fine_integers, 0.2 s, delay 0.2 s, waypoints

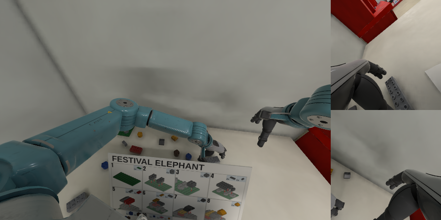R 525 -178 260, 0 0 -100, 100 0 0, 96, tips 15 -12 123, 21 106 124, 4 106 125. L 480 -69 51, 0 0 -100, -54 84 0, 96, tips 15 12 123, 24 -106 124, 6 -106 126. Base. Camera 148 33 586, 70 30 -65, 40 -92 0
52544,-17809,25986,22222,22204,-6,9600,1503,-1203,12307,2121,10564,12425,404,10633,12533,47976,-6937,5139,8832,-30136,-32,9600,1504,1185,12278,2369,-10586,12412,632,-10627,12555,0,0,0

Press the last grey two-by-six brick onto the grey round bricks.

52537,-17789,25986,22222,22206,1,9600,1500,-1198,12309,2123,10560,12426,403,10630,12534,47966,-7371,4955,8841,-30145,40,9600,1502,1227,12362,2358,-10551,12451,625,-10666,12547,-53,-7,0
